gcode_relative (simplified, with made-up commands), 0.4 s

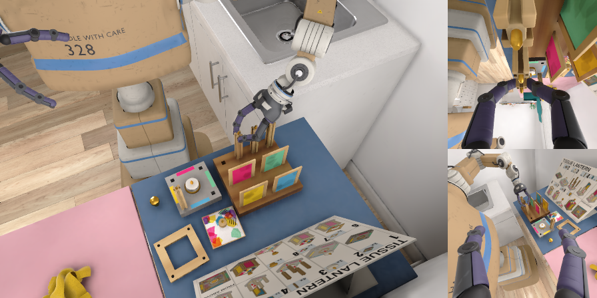R 273 -67 429, 8 82 -57, 94 -25 -23, 126, tips 0 -74 146, 0 74 147. L 331 292 146, 13 -66 -74, 98 19 0, 10, tips 0 12 145, 0 -14 146. Base. Camera 800 174 872, -51 8 -85, 22 98 -4

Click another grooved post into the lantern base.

T2 G91 G1 X0.2 Y-6.6 Z27.1 A-0.1 B0.1 C0.0 S0.5
T2 M100 (index) 0.0 -1.0 1.0
